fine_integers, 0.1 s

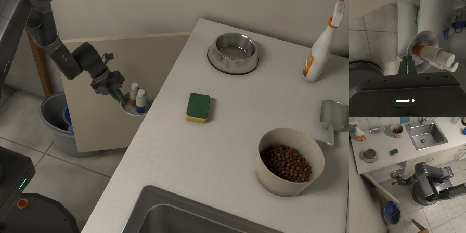R 268 518 760, 51 8 -86, 85 13 52, 3. Camera 712 -329 1804, -17 62 -76, 94 34 7
26837,51829,75980,17753,20758,5745,293

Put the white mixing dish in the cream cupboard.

27185,52776,71014,18340,20125,5675,0
